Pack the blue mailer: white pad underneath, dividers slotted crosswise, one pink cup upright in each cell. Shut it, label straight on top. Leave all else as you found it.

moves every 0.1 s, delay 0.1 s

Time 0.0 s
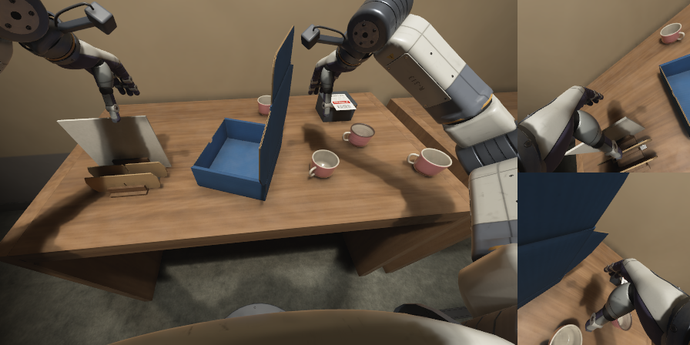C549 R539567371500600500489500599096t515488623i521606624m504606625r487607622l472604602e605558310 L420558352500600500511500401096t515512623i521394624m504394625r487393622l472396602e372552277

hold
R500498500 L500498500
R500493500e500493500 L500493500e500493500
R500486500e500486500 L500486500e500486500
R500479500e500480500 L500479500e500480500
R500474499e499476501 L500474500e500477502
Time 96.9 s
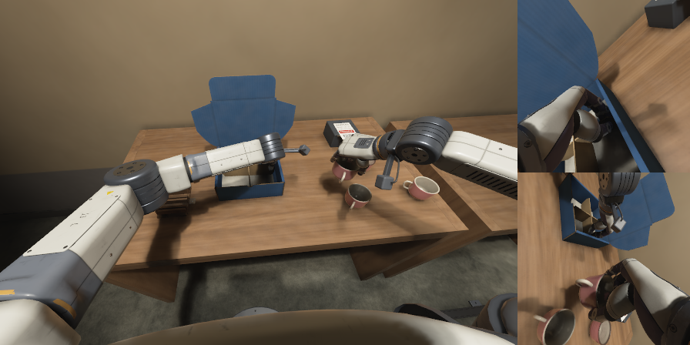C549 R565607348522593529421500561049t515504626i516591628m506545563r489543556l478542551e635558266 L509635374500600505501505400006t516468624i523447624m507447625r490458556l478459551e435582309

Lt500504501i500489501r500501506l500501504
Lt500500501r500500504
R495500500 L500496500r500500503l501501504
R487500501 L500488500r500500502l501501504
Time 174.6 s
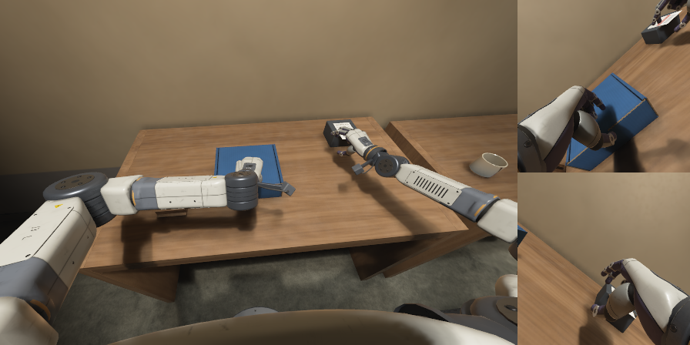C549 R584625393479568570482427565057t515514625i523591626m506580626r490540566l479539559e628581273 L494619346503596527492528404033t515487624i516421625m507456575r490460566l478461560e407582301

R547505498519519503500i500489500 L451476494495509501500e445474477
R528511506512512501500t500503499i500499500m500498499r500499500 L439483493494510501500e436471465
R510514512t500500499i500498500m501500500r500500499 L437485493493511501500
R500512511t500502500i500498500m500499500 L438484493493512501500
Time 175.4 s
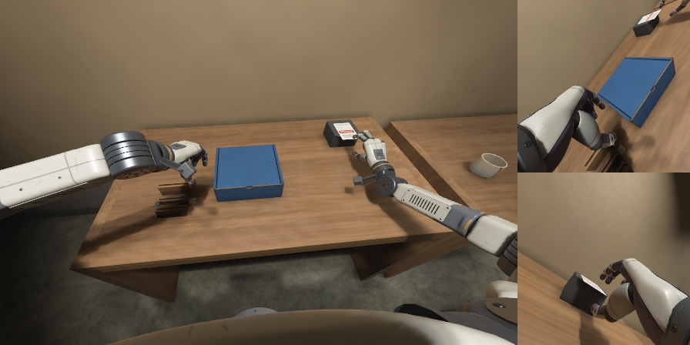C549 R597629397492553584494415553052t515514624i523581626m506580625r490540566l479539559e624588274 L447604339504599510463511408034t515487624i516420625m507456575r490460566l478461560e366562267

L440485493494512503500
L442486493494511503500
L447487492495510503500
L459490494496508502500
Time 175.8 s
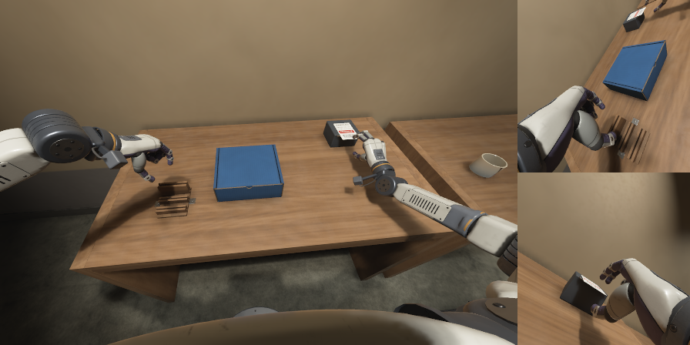C549 R597629396492553584494415553052t515513624i523581626m506580625r490540566l479539559e625588273 L424598336501600503449503414034t515487624i516420625m507456575r490460566l478461560e360556249

L474493496497506501500
L488498498498503501500
L496499500
hold
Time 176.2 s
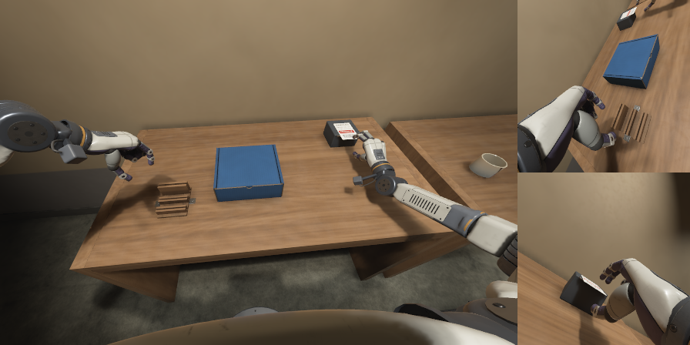C549 R597629396492553584494415553052t515513624i523581626m506580625r490540566l479539559e625588273 L417596335500600500445500417034t515487624i516420625m507456575r490460566l478461560e359555246

hold
hold
R501502508t500505500i500495500m500495500
R501504517
R500505525500499500500t500505500i500495500m500495500
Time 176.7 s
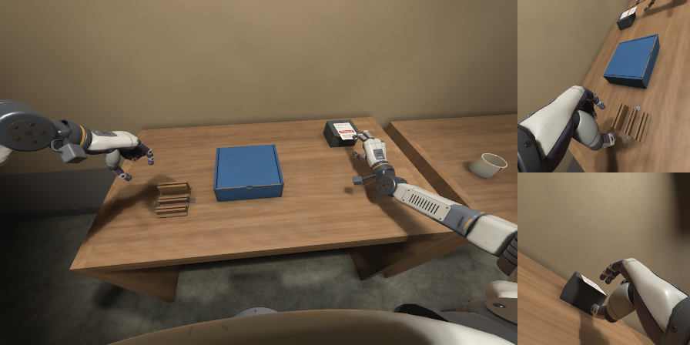C549 R597630399492553584494415553047t515516624i523578626m506577625r490540566l479539559e623590276 L417596335500600500445500417034t515487624i516420625m507456575r490460566l478461560e359555246

R499504527t500504500i500495500m500495500
R499502525t500504500i500495500m500496500
R499500521i500494500m500495500
R499499512t500504500i500494500m500495500
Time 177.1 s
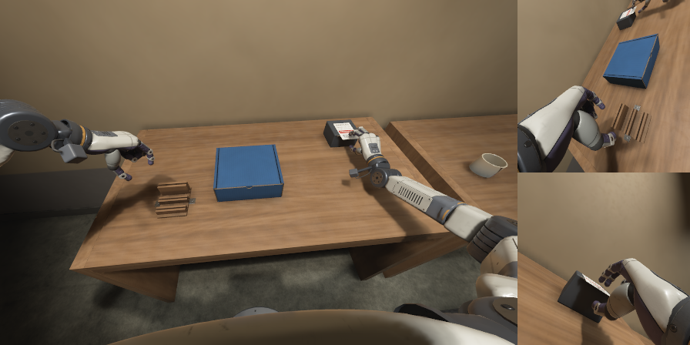C549 R597631409491553584494415553036t515521624i523572626m506571625r490540566l479539559e616592284 L417596335500600500445500417034t515487624i516420625m507456575r490460566l478461560e359555246

Ri500494500m500496500
Rt499504500i500494500m500495500
Rt499504500i500494500m500496500
Rt500504500i500494500m500495500
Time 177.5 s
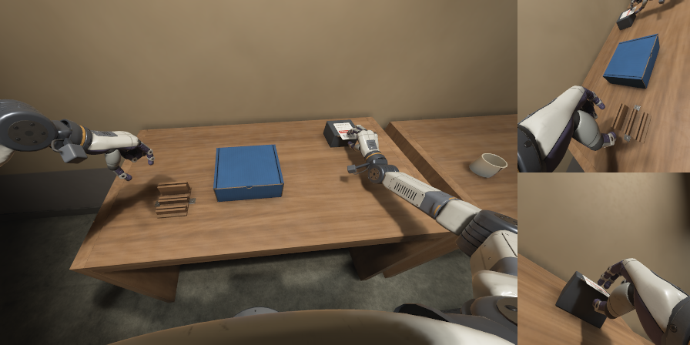C549 R597631411491553584494415553025t515525624i523564626m506565625r490540566l479539559e616593285 L417596335500600500445500417034t515487624i516420625m507456575r490460566l478461560e359555246

Rt500504500i500494500m500495500
Rt500505500i500494500m500495500
Rt500505500i500494500m500495500
Rt500505500i500493499m500495500
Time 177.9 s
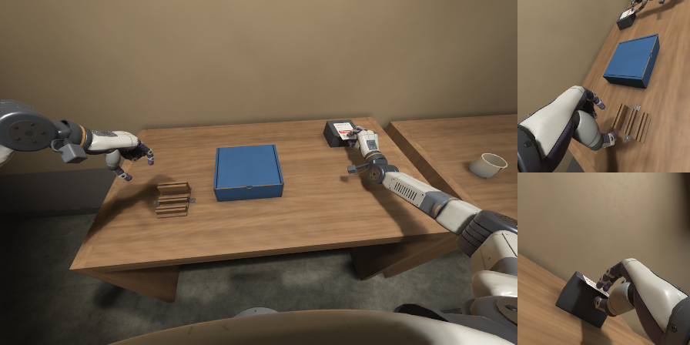C549 R597631411491553584494415553013t515530624i524557626m506559625r490540566l479539559e616593285 L417596335500600500445500417034t515487624i516420625m507456575r490460566l478461560e359555246

Rt500505500i500499499m500495500
Rt500505500m500495500
Rt500505500m500497500
R500502500t500505500m500500499
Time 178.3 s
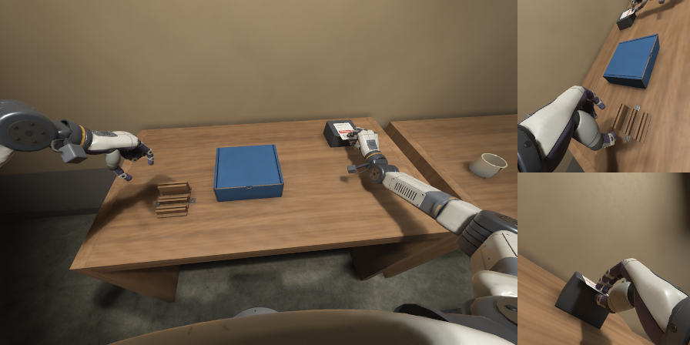C549 R597630411491553584494415553004t515536625i524555625m506555626r490540566l479539559e616592285 L417596335500600500445500417034t515487624i516420625m507456575r490460566l478461560e359555246

Rt500506500m500500499
hold
Rt500504498i499497499m500495498r500500499
Rt501508496i499495498m500492497r500500497l500500498
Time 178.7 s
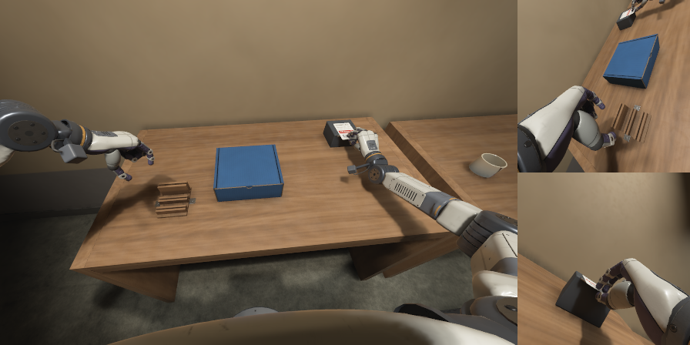C549 R597631411491553584494415553003t515538625i524556625m506557626r490540566l479539559e616593285 L417596335500600500445500417034t515487624i516420625m507456575r490460566l478461560e359555246

Rt501511495i499493497m499491496l501500497
Rt501512496i499495498m499493497r500500497
Rt501510497r500500497l501501497
Rm500493497r500500497
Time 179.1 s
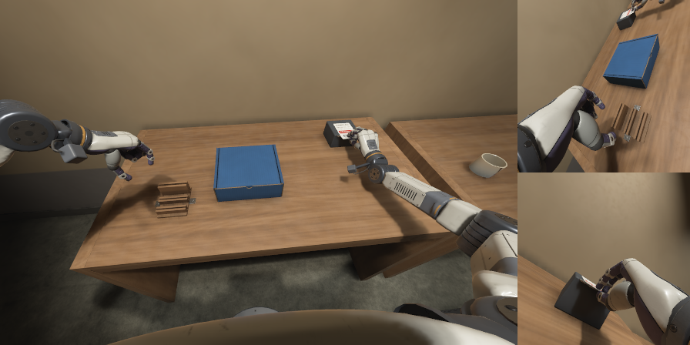C549 R597630411491553585494415552000t515541624i524554625m506555625r490540563l479539557e616593285 L417596335500600500445500417034t515487624i516420625m507456575r490460566l478461560e359555246

R500499501r500500497l500500498
R500492501m500492497r500500497l500500498
R500483504l500500498
R499475507
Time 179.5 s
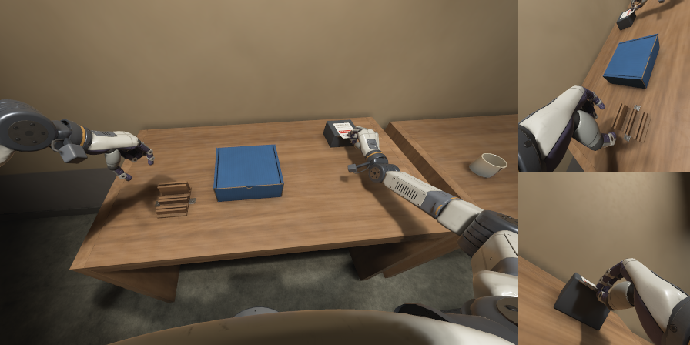C549 R597628411491553584494415553000t515542624i523554625m507554625r490540559l479540553e617591284 L417596335500600500445500417034t515487624i516420625m507456575r490460566l478461560e359555246

R499470510r500501498l500501498e504489504
R499470512
R499468513
R498466512m499495497r499501499l500501499
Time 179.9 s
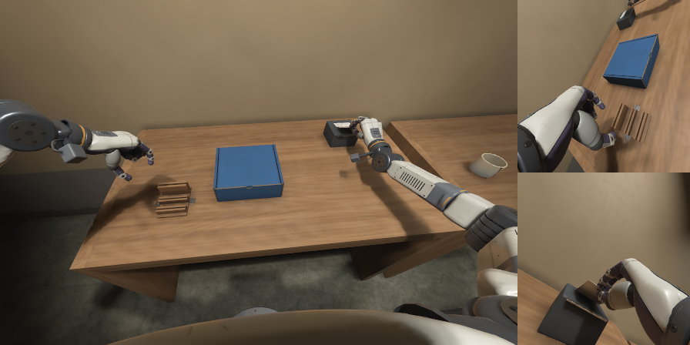C549 R596617415491553584494415553000t515542623i523554624m507553625r491541557l478541551e618588286 L417596335500600500445500417034t515487624i516420625m507456575r490460566l478461560e359555246

R493468506
R484480497
R477490490i499495498r500502499
R475494488
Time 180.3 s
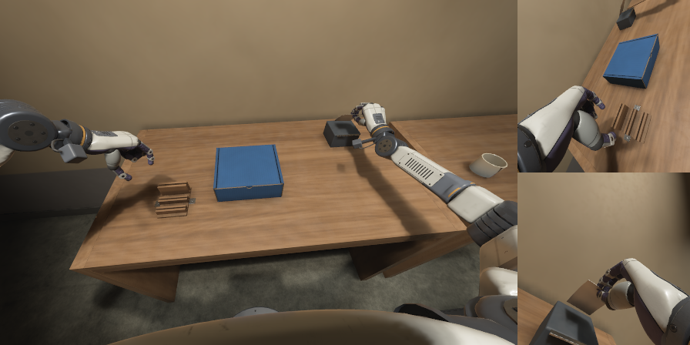C549 R592606416491553584494415553000t515542623i523554624m506553625r490542556l478542551e619587285 L417596335500600500445500417034t515487624i516420625m507456575r490460566l478461560e359555246

R467494484501500500500
R454498479
R444500474e501497501
R441501473
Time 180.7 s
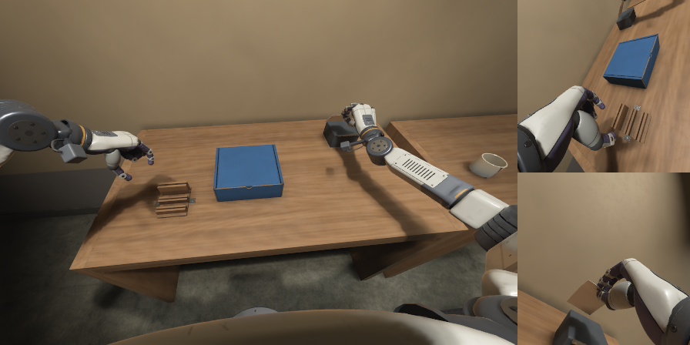C549 R576605409491553585494415552000t515542623i523554624m506553625r490543556l478542551e620586284 L417596335500600500445500417034t515487624i516420625m507456575r490460566l478461560e359555246

R442500473
R442501473
R441500473
R442500474
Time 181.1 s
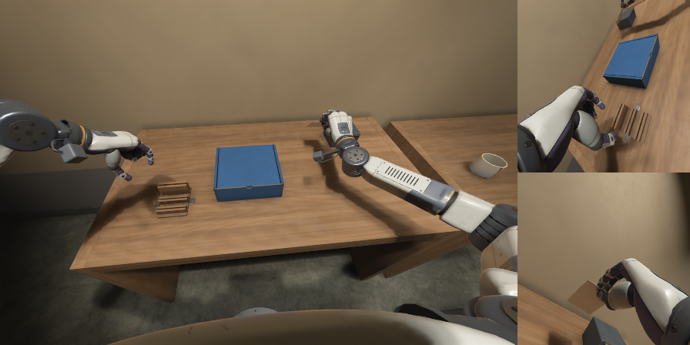C549 R553605398491553585494415552000t515542623i523554624m506553625r490543556l478542551e616590287 L417596335500600500445500417034t515487624i516420625m507456575r490460566l478461560e359555246

R441500473
R441500473
R441500473
R442500474500501501500e465521517
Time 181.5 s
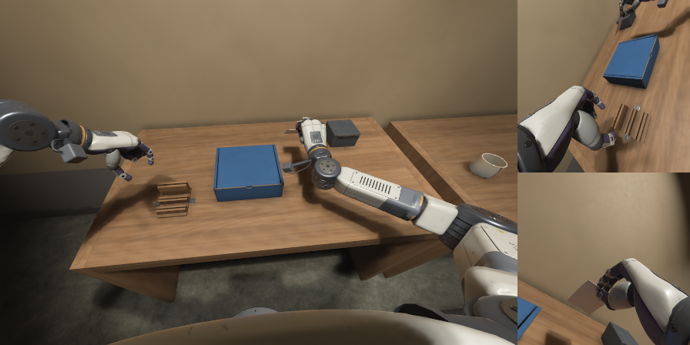C549 R529604386491553584494415552000t515542623i523554624m506553625r490543556l478542551e606598292 L417596335500600500445500417034t515487624i516420625m507456575r490460566l478461560e359555246

R441501473 Le499497499
R441499473500500500500
R442500473
R445500475
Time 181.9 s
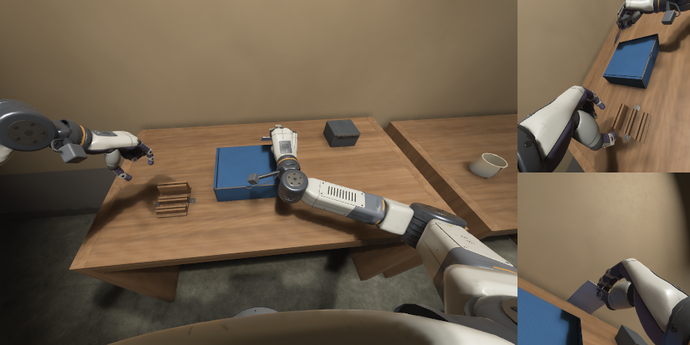C549 R505605375492553584495415553000t515542623i523554624m506553625r490543556l478542551e588607298 L417596335500600500445500417034t515487624i516420625m507456575r490460566l478461560e359554246

R454500479
R466500485
R482500492
R493500496
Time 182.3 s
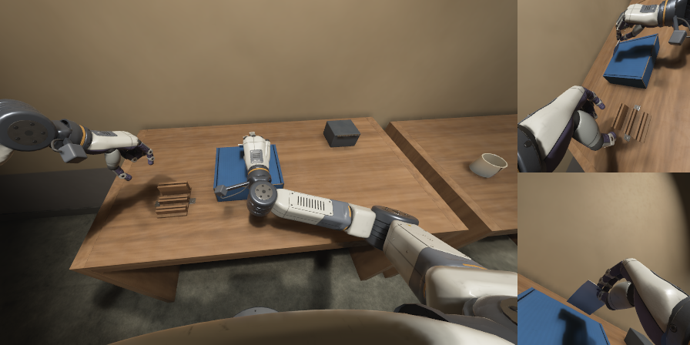C549 R488604367492553584495415553000t515542623i523554624m506553625r490543556l478542551e575612299 L417596335500600500445500417034t515487624i516420625m507456575r490460566l478461560e359555246

hold
hold
hold
R501507498500499500500 L505503504500501500500t500494500i499506500
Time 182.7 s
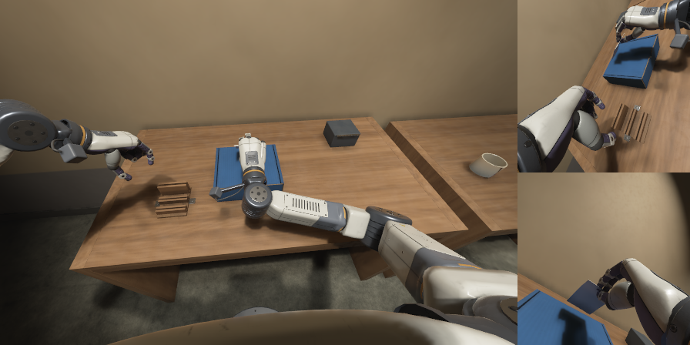C549 R487604367492553584495415553000t515542623i523554624m506553625r490543556l478542551e575612299 L417596335500600500445500417034t515487624i516420625m507456575r490460566l478461560e359555246

R501514496500498500500 L513505509t500488500i499512500
R502519493500497500500e508502494 L526509518500502499500t500488500i500512500
R503520492 L537512525499503498500t500490500i501511500
R503520491500499500500 L544516530499504498500t500491500i500504500
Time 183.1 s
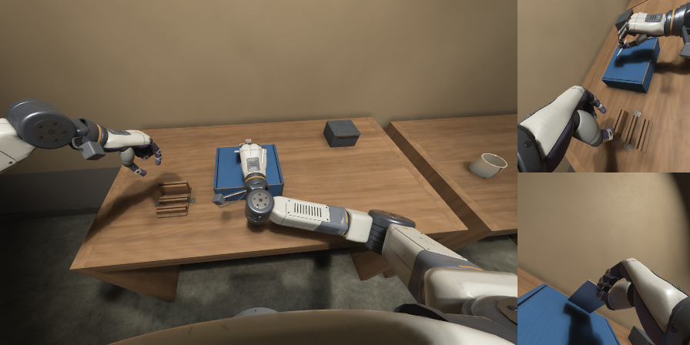C549 R488611364489553584493415552000t515542623i523554624m506553625r490543556l478542551e578613297 L426600341502600499442500418015t515474624i515433625m507456575r490460566l478461560e362557257

R501520490 L547516532499504498500t500498500i500504500
R501518490 L548516532499504497500t500497500i500504500e526507549
R501516491 L549516533499505497500t500499500i500502500m499500499
R501514493 L549516533500505498500t501493498i501506498m499500498r500500498l501499499
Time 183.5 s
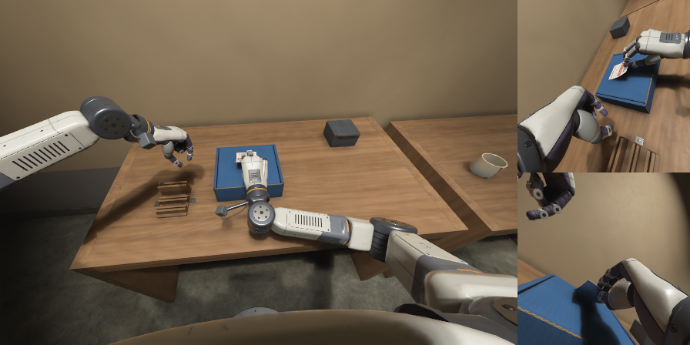C549 R488618360489553584493415552000t515542623i523554624m506553625r490543556l478542551e579616293 L445606354505600497437501422008t515470624i515438625m506456574r490460566l478461560e372560277

R500511495 L549517533500504498500t500499500i500502500m499500500r500501500l501500500
R500507497 L548517532500504498500t500495499i501505499m500500499r500500499l500500499
L547516531499504498500t500492498i501509498m500500497r500500497l500500497
L547516531499504497500t500501500i500499500m500500501r500500501l500499500
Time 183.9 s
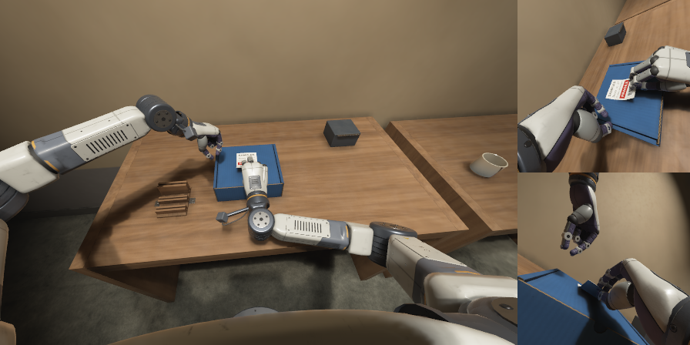C549 R488621359489553584493415552000t515542623i523554624m506553625r490543556l478542551e579617292 L465613368507600495432501426000t515463623i517445624m506456572r490460564l479461558e388565294

R500500500 L546516528500503498500t500504502i499494502r500500502l500500502e543510528
L539514520500502499500m500500502l500500502e536506521
Rt500507497 L531512511e527504514
L523510504t500501500e519505509
